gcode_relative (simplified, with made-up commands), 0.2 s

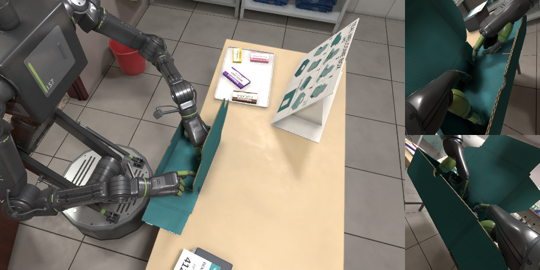R 514 -117 802, 41 24 -88, 75 47 47, 0, tips 33 78 95, 30 110 120, 5 40 64, -10 37 59, -22 38 55. L 517 33 816, 2 -1 -100, -73 68 -2, 93, tips 15 7 125, 24 -101 125, 6 -102 125, -10 -40 66, -22 -39 60. Base. Camera 706 -499 1759, -16 53 -83, 96 29 0

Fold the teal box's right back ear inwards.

T1 G91 G1 X2.9 Y2.1 Z-0.7 A0.2 B0.0 C-0.4 S0.0
T1 M100 (index) 0.1 1.4 0.1
T2 G91 G1 X0.0 Y0.0 Z0.0 A0.0 B0.0 C0.0 S93.3
